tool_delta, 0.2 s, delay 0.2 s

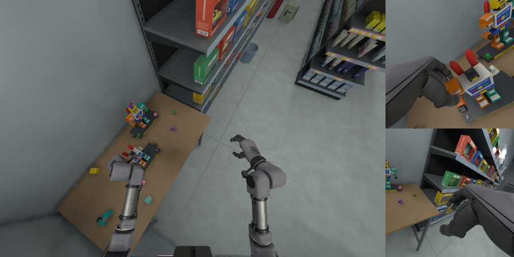R 215 649 184, -29 90 31, -7 -34 94, 50, tips 15 15 124, 23 79 125, 5 79 125, -11 40 66, -27 37 60. L -391 768 125, 0 100 3, 87 2 -49, 42, tips 15 -16 125, 23 -73 126, 5 -73 125, -12 -43 56, -28 -40 51. Base. Head 0 66. Camera 980, 0 91 41, 100 0 0

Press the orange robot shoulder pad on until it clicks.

R500500500500500500501t500500500i500500500r500500500l500500500 L502507490500500500507t500502500i500494500m500494500r500503509l501503507 B500500500
